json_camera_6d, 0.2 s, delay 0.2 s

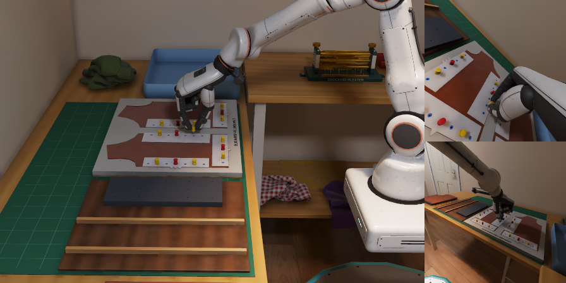R -57 -52 1695, -5 83 56, -100 -5 -2, 0, tips 21 52 176, 23 79 178, 9 64 89, -15 61 80, -31 59 72. Base. Camera 785, 1 -89 -46
{"arm": {"position": [-0.057, -0.052, 1.695], "rotation": [-0.007, 0.563, -0.826, -0.999, -0.045, -0.022], "gripper": 0.000, "thumb": [0.021, 0.052, 0.176], "index": [0.023, 0.079, 0.178], "middle": [0.009, 0.064, 0.089], "ring": [-0.015, 0.061, 0.080], "little": [-0.031, 0.059, 0.072]}, "base": [0.000, 0.000, 0.000]}

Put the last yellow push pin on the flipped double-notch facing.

{"arm": {"position": [-0.057, -0.050, 1.695], "rotation": [-0.007, 0.564, -0.826, -0.999, -0.046, -0.023], "gripper": 0.000, "thumb": [0.023, 0.071, 0.170], "index": [0.027, 0.060, 0.170], "middle": [0.009, 0.064, 0.089], "ring": [-0.015, 0.061, 0.080], "little": [-0.030, 0.059, 0.073]}, "base": [0.000, 0.000, 0.000]}
